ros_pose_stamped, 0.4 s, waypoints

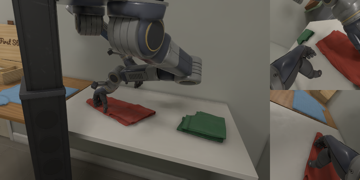R 133 223 19, 0 1 -100, -27 96 1, 60, tips 15 9 124, 21 84 126, 4 85 126, -12 85 122, -28 87 109. L 325 268 113, 0 0 -100, -32 95 0, 60, tips 15 -10 124, 21 -84 125, 4 -85 125, -12 -85 122, -28 -87 109. Base. Camera -119 -584 462, 45 81 -37, 89 -46 7
right_pose: {position: {x: 0.1329, y: 0.2233, z: 0.0194}, orientation: {x: -0.134, y: 0.991, z: 0.006, w: 0.000}}
right_gripper: {position: 0.0605}
right_thumb: {thumb_x: 0.0150, thumb_y: 0.0091, thumb_z: 0.1243}
right_index: {index_x: 0.0211, index_y: 0.0844, index_z: 0.1256}
right_middle: {middle_x: 0.0040, middle_y: 0.0849, middle_z: 0.1257}
right_ring: {ring_x: -0.0123, ring_y: 0.0848, ring_z: 0.1220}
right_little: {little_x: -0.0279, little_y: 0.0872, little_z: 0.1090}
left_pose: {position: {x: 0.3246, y: 0.2683, z: 0.1130}, orientation: {x: -0.165, y: 0.986, z: -0.002, w: 0.000}}
left_gripper: {position: 0.0599}
left_thumb: {thumb_x: 0.0148, thumb_y: -0.0095, thumb_z: 0.1241}
left_index: {index_x: 0.0209, index_y: -0.0840, index_z: 0.1253}
left_middle: {middle_x: 0.0041, middle_y: -0.0848, middle_z: 0.1250}
left_ring: {ring_x: -0.0123, ring_y: -0.0851, ring_z: 0.1218}
left_little: {little_x: -0.0278, little_y: -0.0872, little_z: 0.1094}
base: {forward: 0.0000, left: 0.0000, turn_left: 0.000}

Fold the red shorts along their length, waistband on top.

right_pose: {position: {x: 0.1320, y: 0.2226, z: 0.0106}, orientation: {x: -0.135, y: 0.991, z: 0.006, w: 0.000}}
right_gripper: {position: 0.0598}
right_thumb: {thumb_x: 0.0154, thumb_y: 0.0089, thumb_z: 0.1244}
right_index: {index_x: 0.0212, index_y: 0.0843, index_z: 0.1256}
right_middle: {middle_x: 0.0039, middle_y: 0.0847, middle_z: 0.1251}
right_ring: {ring_x: -0.0123, ring_y: 0.0850, ring_z: 0.1220}
right_little: {little_x: -0.0278, little_y: 0.0872, little_z: 0.1090}
left_pose: {position: {x: 0.3249, y: 0.2682, z: 0.1128}, orientation: {x: -0.165, y: 0.986, z: -0.001, w: 0.000}}
left_thumb: {thumb_x: 0.0148, thumb_y: -0.0096, thumb_z: 0.1242}
left_index: {index_x: 0.0209, index_y: -0.0839, index_z: 0.1252}
left_middle: {middle_x: 0.0040, middle_y: -0.0848, middle_z: 0.1250}
left_ring: {ring_x: -0.0125, ring_y: -0.0847, ring_z: 0.1216}
left_little: {little_x: -0.0280, little_y: -0.0867, little_z: 0.1094}
base: {forward: -0.0002, left: -0.0002, turn_left: 0.000}
